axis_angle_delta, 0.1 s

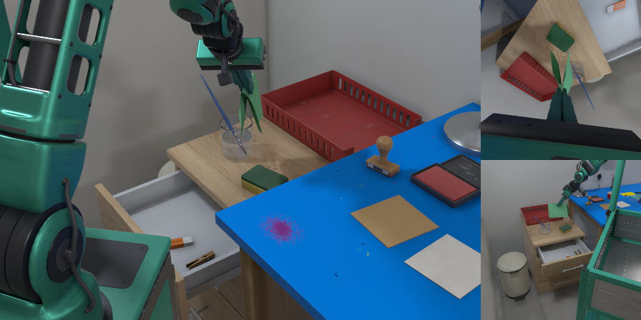R 401 637 349, 8 58 -81, -100 3 -8, 2. Camera 680 -633 1013, -19 81 -55, 98 20 -4

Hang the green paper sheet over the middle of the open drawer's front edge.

position: -3.9 -4.0 -1.2; rotation: -0.33 0.05 0.94 9.0; gripper: 0.5
